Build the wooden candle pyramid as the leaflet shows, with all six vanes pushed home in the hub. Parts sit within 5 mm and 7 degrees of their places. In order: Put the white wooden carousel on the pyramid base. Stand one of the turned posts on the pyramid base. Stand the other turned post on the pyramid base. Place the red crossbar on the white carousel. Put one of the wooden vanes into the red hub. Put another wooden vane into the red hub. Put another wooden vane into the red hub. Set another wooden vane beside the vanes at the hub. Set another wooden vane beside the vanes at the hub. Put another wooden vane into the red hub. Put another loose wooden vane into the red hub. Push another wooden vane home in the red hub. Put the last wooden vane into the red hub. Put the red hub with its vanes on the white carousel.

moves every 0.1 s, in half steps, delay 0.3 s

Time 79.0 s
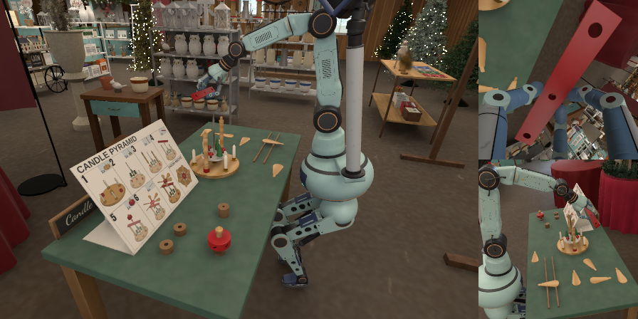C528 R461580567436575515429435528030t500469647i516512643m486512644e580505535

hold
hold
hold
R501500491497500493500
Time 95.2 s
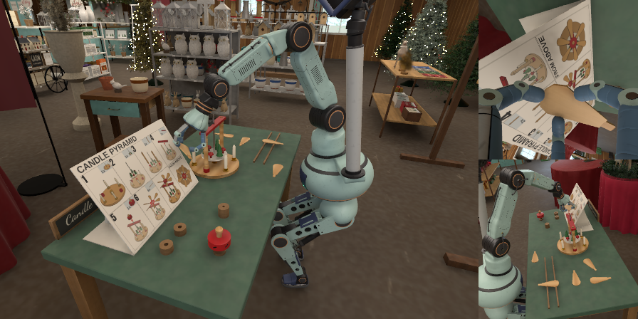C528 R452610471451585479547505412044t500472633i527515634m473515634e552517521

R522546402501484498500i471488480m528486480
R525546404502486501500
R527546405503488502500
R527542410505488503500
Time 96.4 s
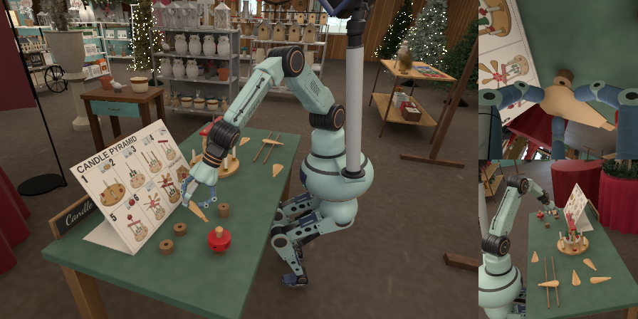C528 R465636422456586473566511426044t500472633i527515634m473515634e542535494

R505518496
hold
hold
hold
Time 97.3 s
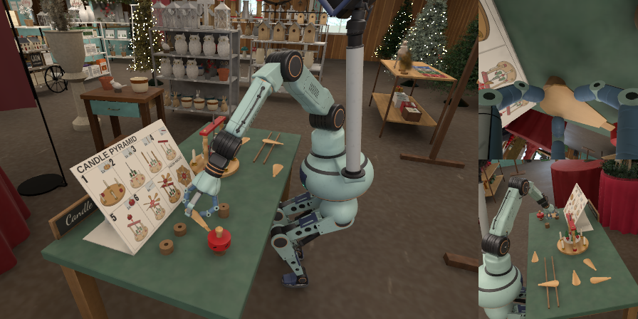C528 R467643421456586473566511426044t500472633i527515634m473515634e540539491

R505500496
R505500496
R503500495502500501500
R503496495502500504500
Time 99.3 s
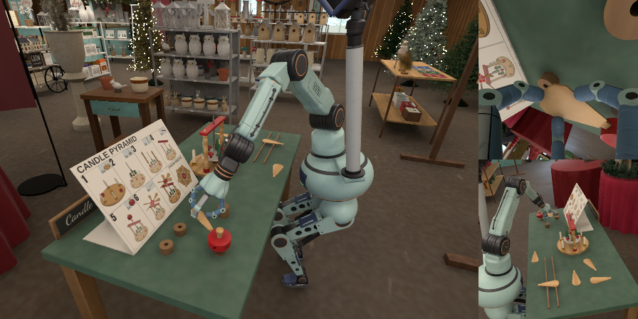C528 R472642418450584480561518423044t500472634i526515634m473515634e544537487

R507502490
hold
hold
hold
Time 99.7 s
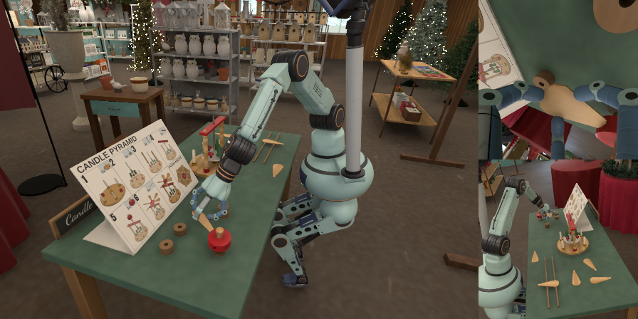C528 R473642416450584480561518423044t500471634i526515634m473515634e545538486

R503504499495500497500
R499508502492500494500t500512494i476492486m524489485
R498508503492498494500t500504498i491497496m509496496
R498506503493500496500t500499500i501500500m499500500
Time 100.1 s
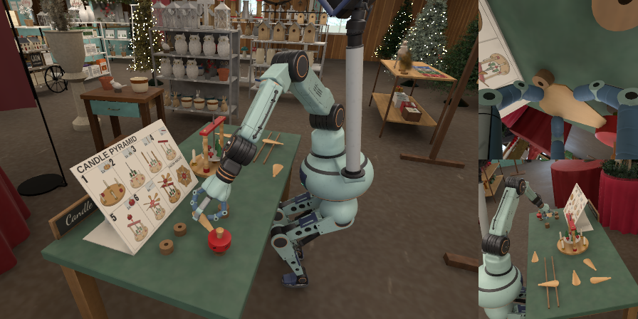C528 R473642416450584480561518423043t500471634i526515634m473514634e545538486

Rt500496500i503502500m497502500
R499502502498500499500t500494501i505503502m495503502
Rt500492504i506504504m494504504
Rt500495503i503502503m497503503
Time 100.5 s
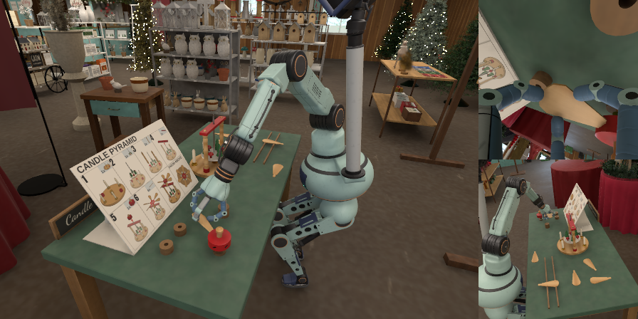C528 R473644416453585476562512422044t500471634i527515634m473514634e543538488

Rt500498502i501501502
Rm501500500
hold
hold
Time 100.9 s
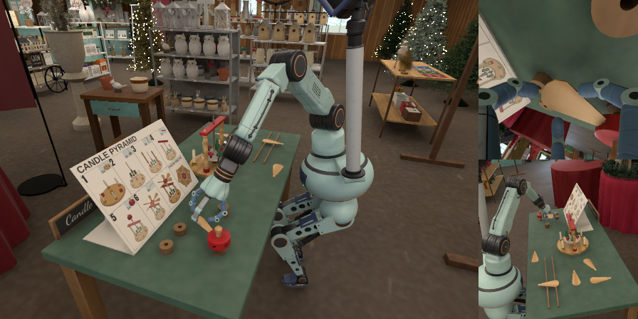C528 R473644417454585475562511423058t500463637i532518637m468518637e543538488

hold
R507478504t500501499i499500500
R515456510i499499499m501500499
R518448527499500497500t500501499
R514448543498502496500
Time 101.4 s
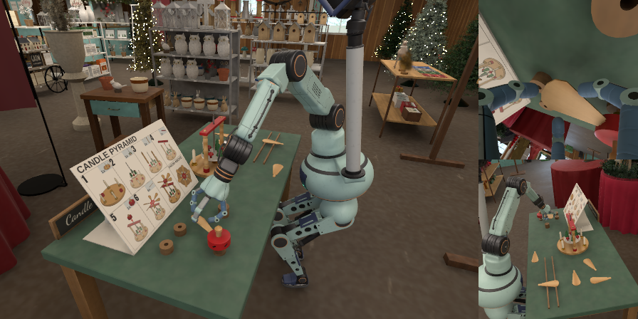C528 R473644417454585475562511423057t500464637i532518637m469518637e543538488

R511450567496504495500
R511452589496504492500
R507452601494506494500
R507452601494506494500
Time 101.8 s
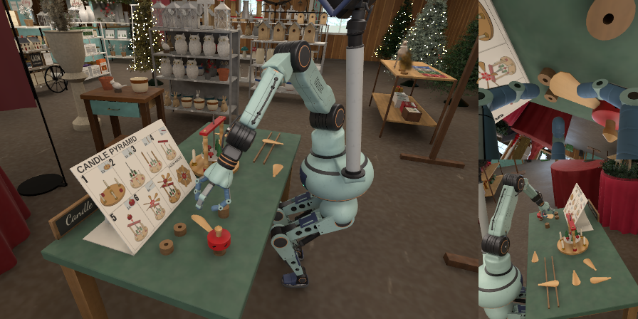C528 R476634422454585474562510422054t500465636i531517637m470518636e547530495

R507452601498506496500
R506452600498508499500
R507452598500508500500
R507452601502510501500
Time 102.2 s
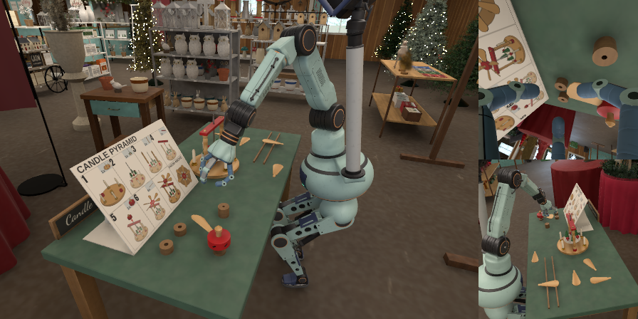C528 R478623443457586472559504420054t500465636i531517637m470518636e554518510

R507454601503510502500
R507452601505510503500
R508452599507510504500
R507452601508510503500
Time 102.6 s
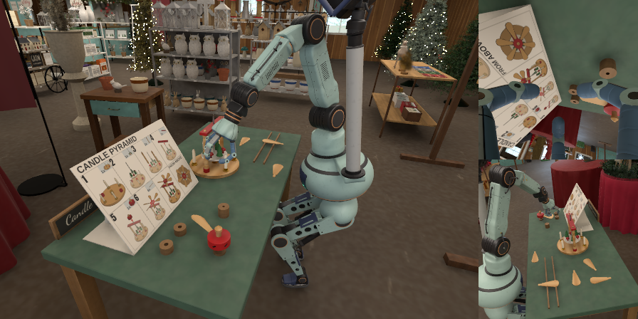C528 R479613464455585474554503416054t500465636i531517637m470518636e565510524

R506452600507510500500
R506452600509510501500
R507456601509510501500
R507460605510512499500
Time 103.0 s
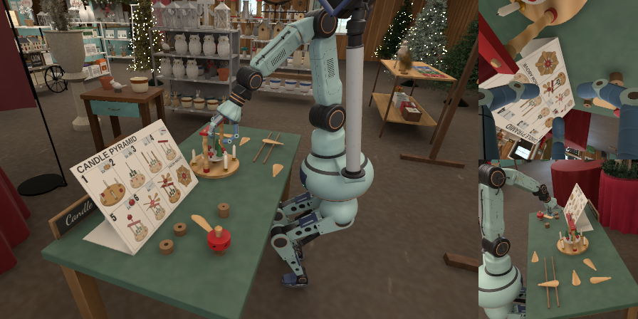C528 R481604483451585479549507413054t500465636i531517637m470518636e578505533

R507470605510512499500
R506484607512512501500
R506498610512512501500
R506512610512512501500
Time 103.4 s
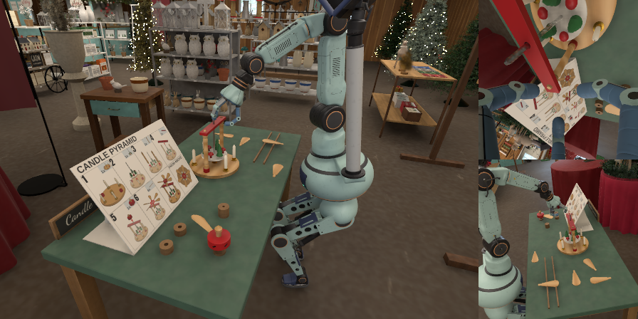C528 R482594506449585487543512410054t500465636i531517637m470518636e591503537

R506522610510512499500
R506530610511512498500
R506536607511512495500
R505542604509512494500
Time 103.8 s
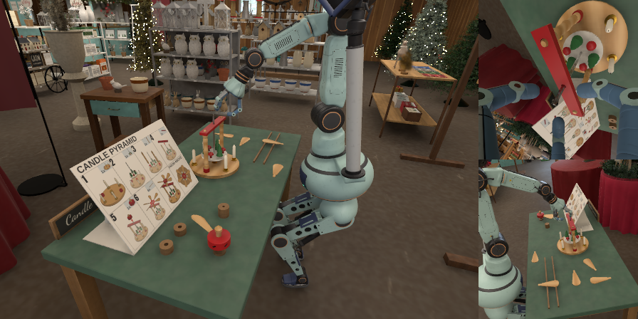C528 R484592532448586498534519408054t500465636i531517637m470518636e596503535

R506552603507512493500
R506560600505510489500
R504564594503510485500
R504568592501510484500
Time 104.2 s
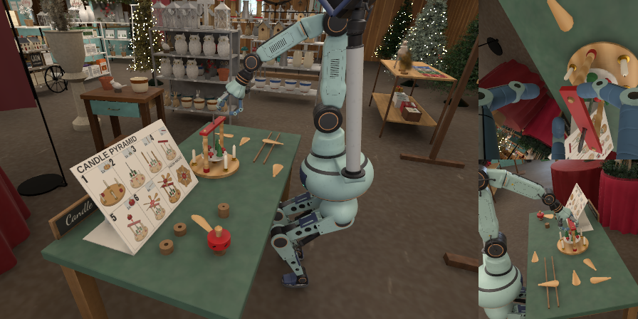C528 R485599555451587508527524407054t500465636i531517637m470518636e591503533

R505570590498508482500
R505570590496508481500
R503570589496508478500
R504570587492508476500
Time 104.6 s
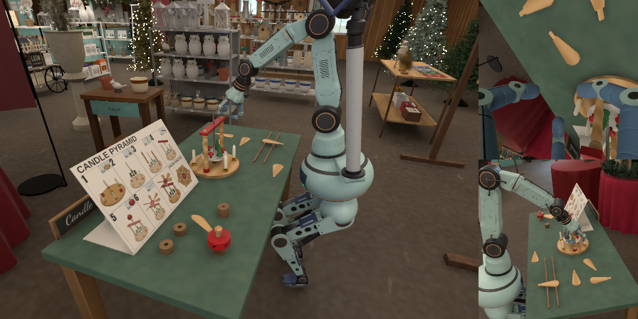C528 R487610573459590512523523405054t500465636i531517637m470518636e577506537

R503570589491508474500
R504568587490508472500
R503564579489506473500
R502554566491506477500
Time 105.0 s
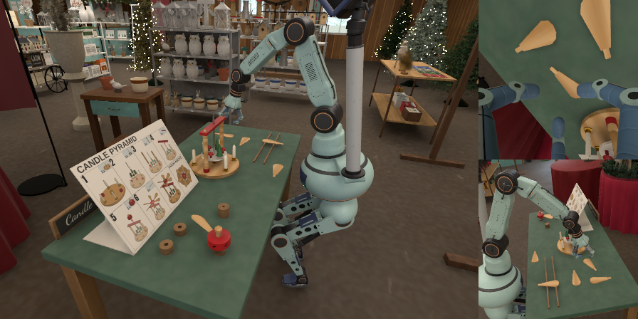C528 R488628595476597509521514403054t500465636i531517637m470518636e559514549

R502546547494504484500
R501540527497502491500
R501536510
R499530502
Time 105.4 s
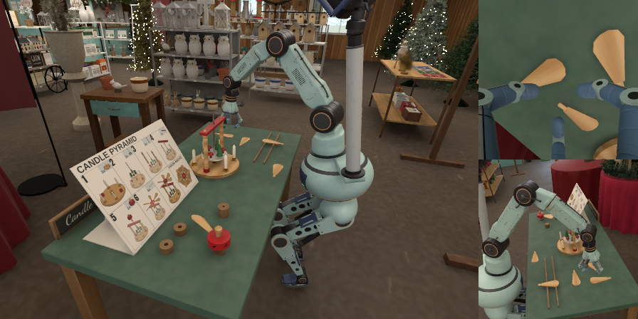C528 R489640610494600502518503402054t500465636i531517637m470518636e545527565

R500518500
hold
R500500500
hold
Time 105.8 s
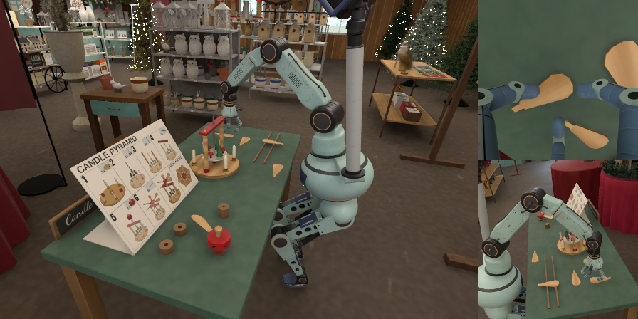C528 R490649615500600499517499401054t500465636i531517637m470518636e541533570

R498502499
R500512500
R500522500
R499524502
R499524502
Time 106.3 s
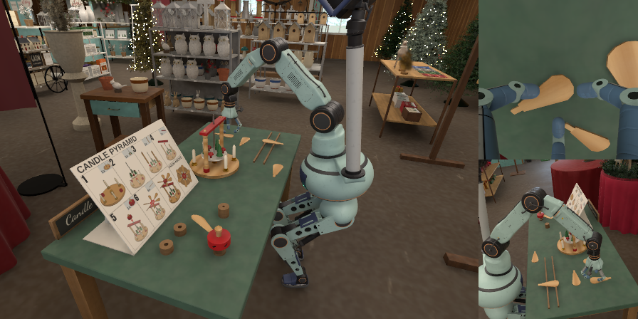C528 R490650615500600500517500401054t500465636i531517637m470518636e541534570

R500522500
R500518500t500502498i497499496m503498496
R500512500t500504498i497499499m503498499
R499508502t500509497i488494495m512493495
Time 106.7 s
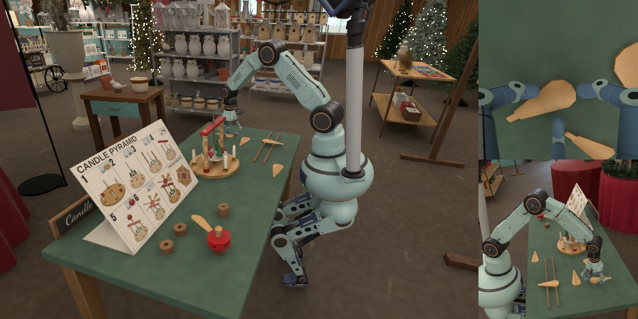C528 R489655615500600500516500401054t500465636i531517637m470518636e539536571

R500506500t500515494i481489490m519489490
Ri482490490
Rt500509496i488493494m513492493
Rt500511495i487492493m515491491
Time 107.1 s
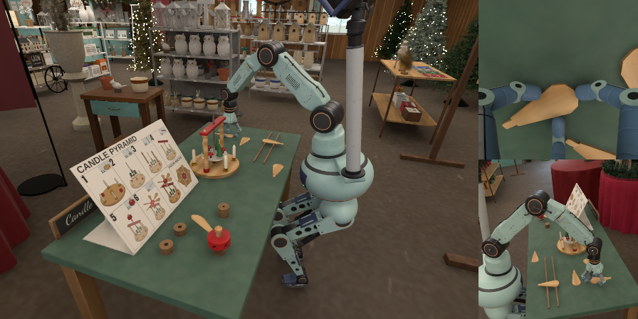C528 R489658615500600500516500401049t500468634i528516634m472516634e538538572

Rt500512495i486492493
Rt500513495m516490491
Rt500514494i485491492m516489490
Ri484491492m517489490
Rt500515493i483491491m518488489
R500500500
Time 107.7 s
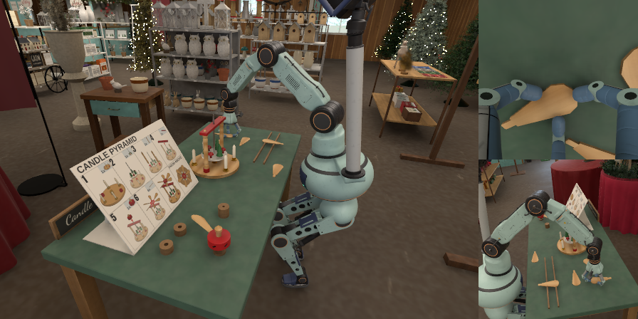C528 R489658615500600500517500401044t500469635i525514633m474515634e538538572

R500482500t500516492i482490490m519487488
R501460498500502500500
R502442487499508502500t500517491i481489488m520486486
R503436471499516504500
R505438453498524506500t500518490i480488487m521485485
R505442438496530507500
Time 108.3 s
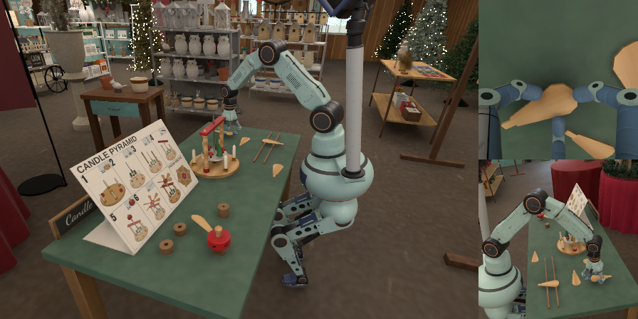C528 R489652615500600500515500401044t500469635i525514633m474515634e540536571

R505442431493534507500t500520490i478487487m523485484
R506442430493536507500
R508442431493534507500t500521488i477487485m524484482
R508444431493534507500i476486484m524483482
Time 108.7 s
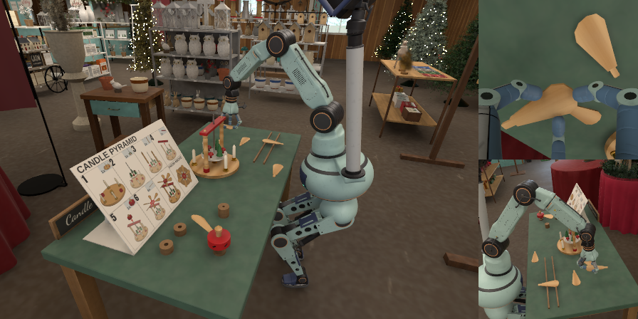C528 R490639604495600499496498400044t500469635i525514633m474515634e547525562

R507444432491534506500t500522487i480489486m524480481
R506442430490534508500i484491490m523478480
R506442430490534508500t500523486i488494494m523476479
R506444430489534505500i491495496m523475477
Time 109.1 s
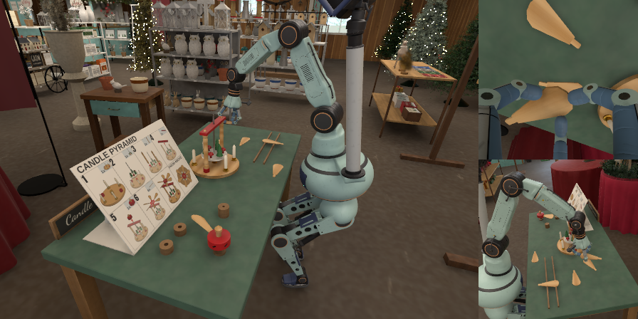C528 R492626588488599496470493405040t500468635i518510631m475519635e557516552

R507444432489534505500
R507444432488534507500t500524485i491496496m523473477
R508444431488534507500
R506442430487534506500t500524484i492497496m522472476
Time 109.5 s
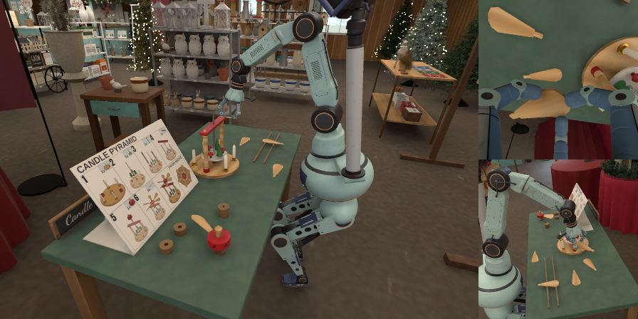C528 R493614573482598494447485417038t500468636i516509630m475520635e568509542

R505444431487532506500
R505444431487532506500i493498497m521472477
R507446432485532504500i494498498
R508448438486530503500
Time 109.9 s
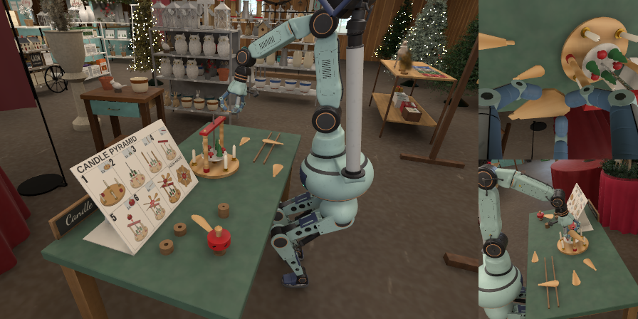C528 R494601558475596491428475435038t500468636i516509630m475520635e582505535

R505460453489522502500i495499499m520471476
R502474468493514503500
R500488486496508502500i496500499m520470476
Rt500523484i497500500
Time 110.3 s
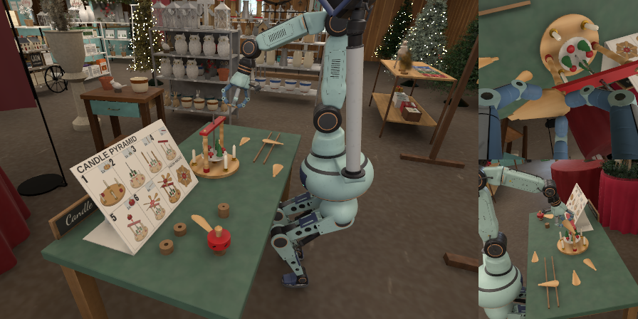C528 R496590544470595489417468455038t500468636i516509631m475520635e594503532

hold
Ri499500501m521470476
R500500500
B500502500
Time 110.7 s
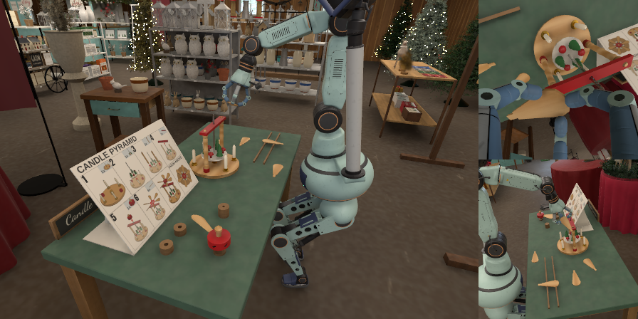C528 R496587541468594488415466460038t500468635i515510631m474519635e597503532

Rt500523484i494496495m524473475 B500506500
B500510500
R499500497 B500514500
B500517500
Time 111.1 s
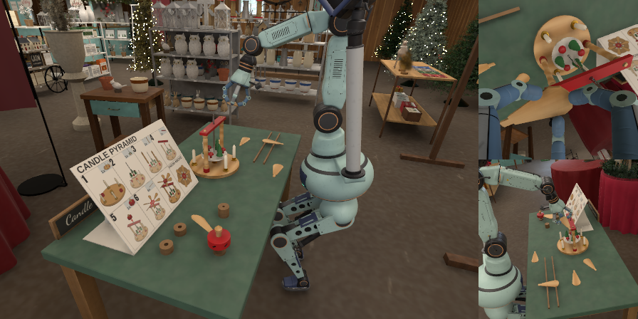C528 R496587541468594488415466460041t500469635i518513635m472516635e597503531

Rt500523485i494494496m524475476 B500521501
B501524501
B501527500
Ri494495497m525474475 B500530500
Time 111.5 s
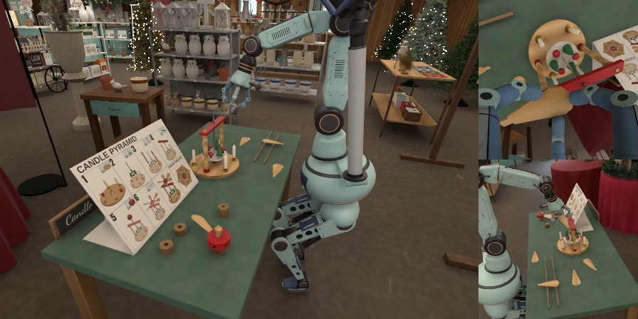C528 R495587534468594488415466460041t500469635i519513634m472516635e597503526

B500533501
B500535501
B500536500
B501537500
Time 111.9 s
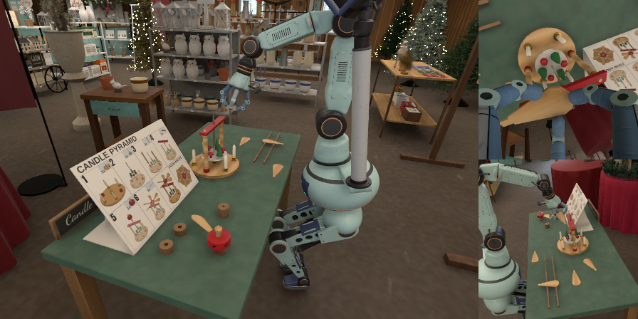C528 R494587524468594488415466460041t500469635i519512634m472516635e596503514

B501538501
B500538501
B500538501
Ri495495497m524475475 B500538501
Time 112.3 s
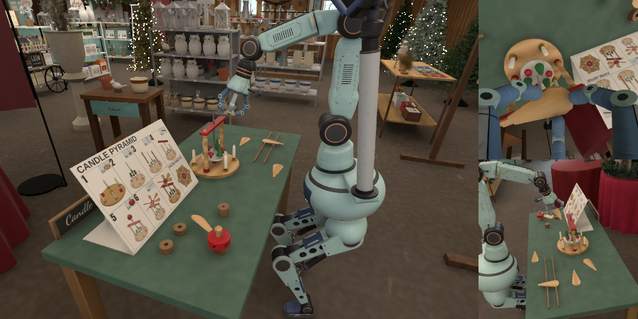C528 R493587506468594488415466460041t500469635i519512634m472516635e595503499

B501537500
B501535500
B500534501
B500532501
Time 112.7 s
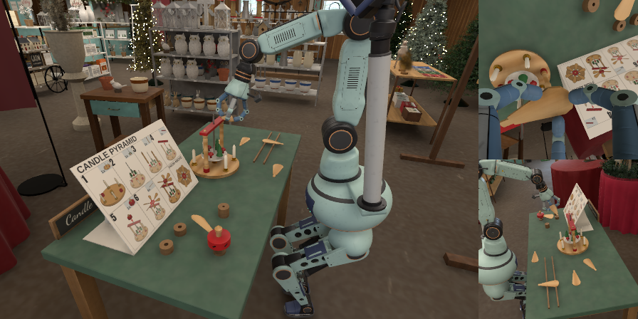C528 R492587489468594488415466460041t500469635i519512634m472516635e594503482

B500530500
B500526500
B500523501
B500520501
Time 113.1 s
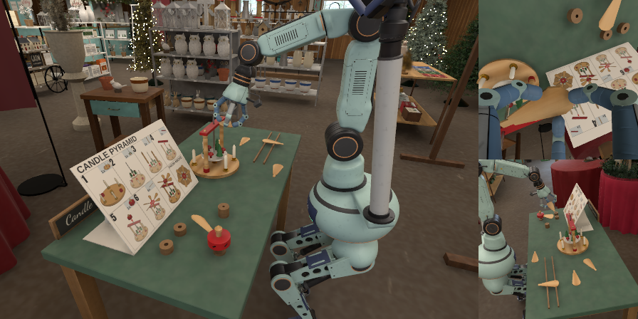C528 R491587474468594488415466459041t500469635i520512634m473516635e592503467

B501517500
B501513500
B500509500
hold
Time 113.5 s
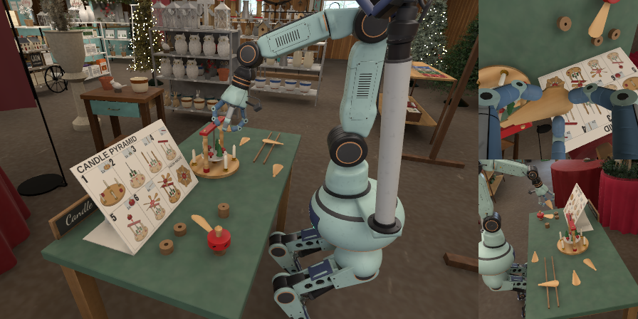C528 R490587464468594488415466459041t500469635i520512634m473516635e592503457

hold
hold
hold
hold
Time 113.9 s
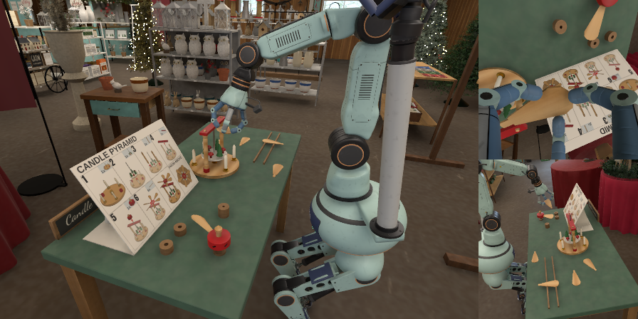C528 R490587461468594488415466459041t500469635i520512634m473516635e591503453

R491510484498508496500
R482520469498516492500
R471532450498524489500
R464540435497532491500
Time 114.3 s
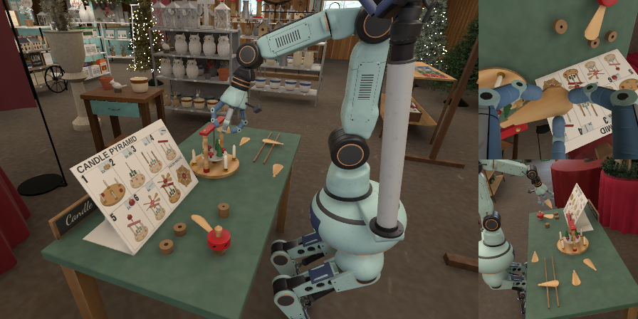C528 R490587461468594488415466460041t500469635i520512634m473516635e591503453

R462544427497536493500
R461546426498536496500
R461546426494536498500
R462548427490538501500
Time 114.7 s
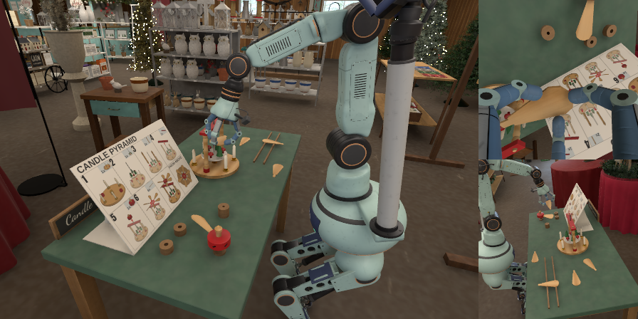C528 R484595449474596492406473479041t500469635i520512634m473516635e583504456

R461546428488538499500i494497498m524475476
R463546430486536500500
R463546430484536499500
R463544430484534499500
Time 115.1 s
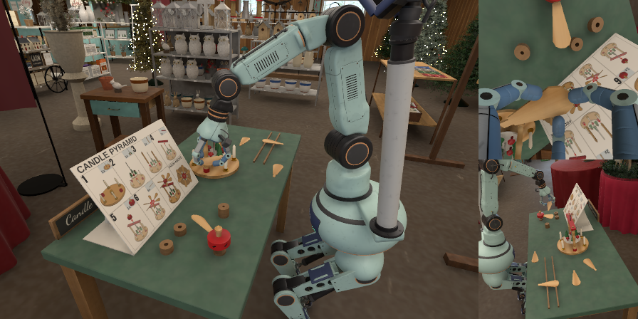C528 R475605433474596496404474506041t500469635i520512634m473516635e569506455

R462544431485534497500
R464544435482532495500i493497495
R466540439478530493500
R469536446473526489500
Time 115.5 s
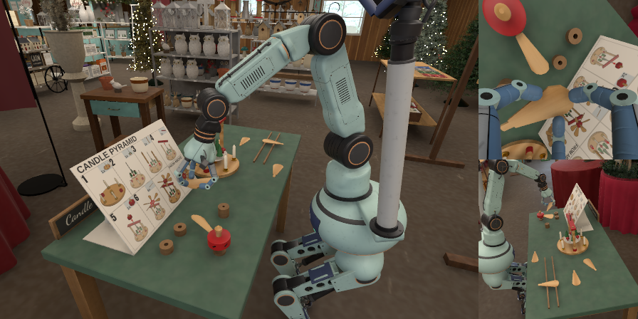C528 R467615418474596493409478534041t500469635i520512635m473516635e556511449

R472532452471522486500
R474528459472518484500
R477526463471516483500
R477524466470514480500
